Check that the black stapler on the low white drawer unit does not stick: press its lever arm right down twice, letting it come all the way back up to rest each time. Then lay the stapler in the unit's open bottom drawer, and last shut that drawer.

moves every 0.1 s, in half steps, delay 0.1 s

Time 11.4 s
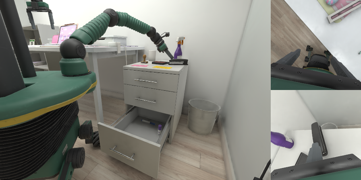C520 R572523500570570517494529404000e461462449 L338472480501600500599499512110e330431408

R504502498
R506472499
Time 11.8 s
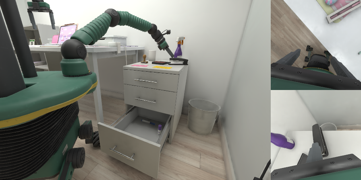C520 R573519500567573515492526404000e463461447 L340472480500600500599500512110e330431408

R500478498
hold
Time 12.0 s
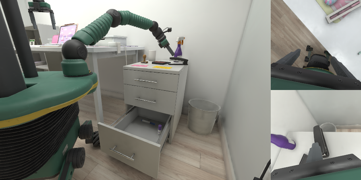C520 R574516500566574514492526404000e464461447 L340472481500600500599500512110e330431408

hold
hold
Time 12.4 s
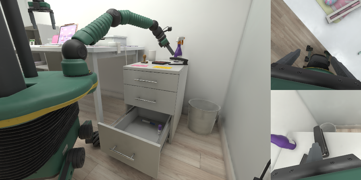C520 R574516500566574514492526404000e464461447 L340472480500600500599500512110e330431408

R540496481500498500540
R542496480500500500540
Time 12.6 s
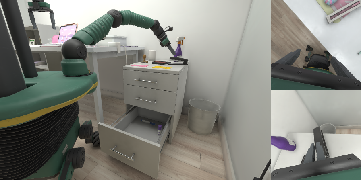C520 R578515498565574515493526404022e468463445 L340472480500600500599500512110e330431408

R540498483500500500540
R531504489502498500527
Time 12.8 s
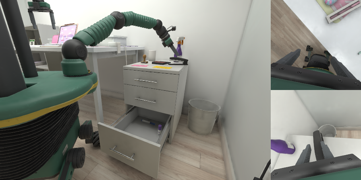C520 R582515496565574514492525404051e472467444 L340472480500600500599500512110e330431408

R518520496
R506534505500500498500
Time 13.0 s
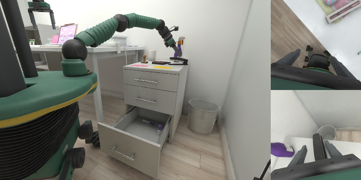C520 R585517496565574515493526404070e475469444 L340472480500600500599500512110e330431408

R499542512
R499542514
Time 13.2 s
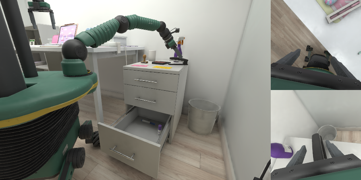C520 R586521497565574515493526404070e475471445 L340472480500600500599500512110e330431408

R499536508
R499526506
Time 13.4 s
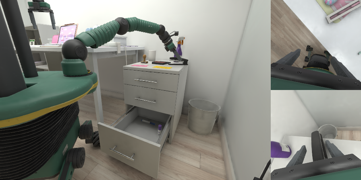C520 R586526498565574515493526404070e475473446 L340472480500600500599500512110e330431408

R498510502
R498500500
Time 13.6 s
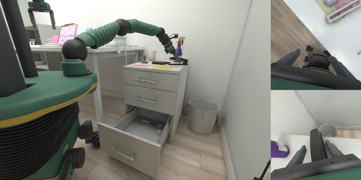C520 R586529499565574515493526404070e475474447 L340472480500600500599500512110e330431408

hold
hold
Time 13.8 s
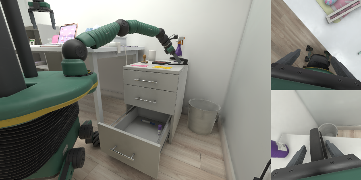C520 R586529499566574515493526404070e475474447 L340472480500600500599500512110e330431408

hold
R498496498500500500460
R498496498500500500460
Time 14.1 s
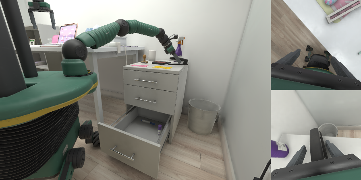C520 R586529499565574515493526404067e475474447 L340472480500600500599500512110e330431408

R498496498500500500460
R498496500500500500460
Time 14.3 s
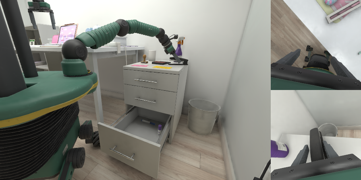C520 R586529499565574515493525404039e475474447 L340472480500600500599500512110e330431408

R498496500500500500461
hold
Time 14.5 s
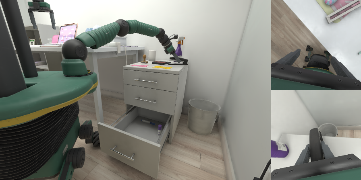C520 R586529499565574515493525404038e475474447 L340472480500600500599500512110e330431408

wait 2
R495472492
R490450481
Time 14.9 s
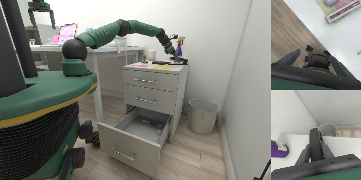C520 R586529499565574515493525404038e475473446 L340472480500600500599500512110e330431408

R486436451498502500500
R483444420496504504500
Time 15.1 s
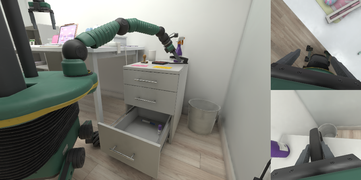C520 R585523496565574515493525404038e472467445 L340472481500600500599500512110e330431408

R485464396492504505500
R490486385491506507500
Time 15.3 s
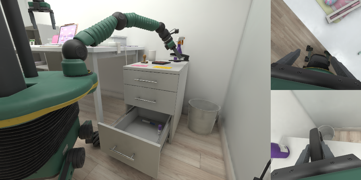C520 R583518487564575512491523403038e470460441 L340472480500600500599500512110e330431408

R492498381489506507500
R492498379490506505500
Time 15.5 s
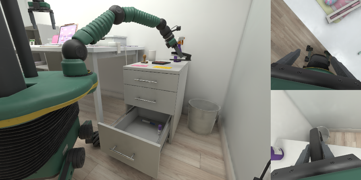C520 R583518475563577509489520403038e468455437 L340472480500600500599500512110e330431408

R490498379490506505500
R490498381489508507500
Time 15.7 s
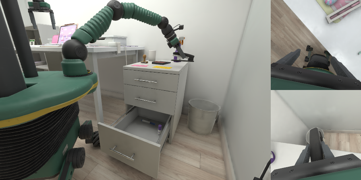C520 R582519463562579505487516402038e467451433 L340472480500600500599500512110e330431408

R492498381489508507500
R492498381489506507500
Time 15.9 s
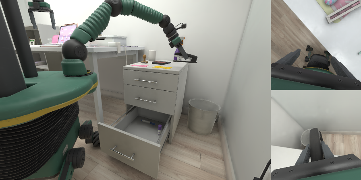C520 R582519451559580500484512402038e467448429 L340472480500600500599500512110e330431408

R490498381491506507500
R490498381489506507500
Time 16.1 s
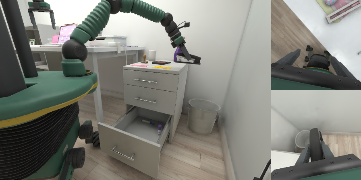C520 R582519438558582496482508402038e467446425 L340472480500600500599500512110e330431408

R488500383490508505500
R486506382490508505500
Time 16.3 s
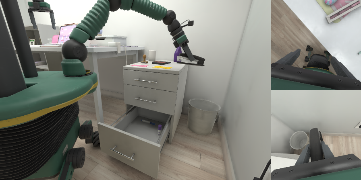C520 R581520426555583492480504402038e467445422 L340472480500600500599500512110e330431408

R480514384487508507500
R471526389487506509500
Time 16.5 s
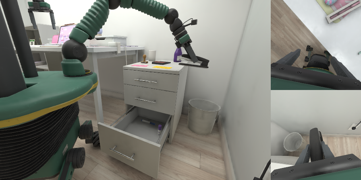C520 R580521414554583487477500403038e467444419 L340472480500600500599500512110e330431408

R460542406489504507500
R450558423494498505500
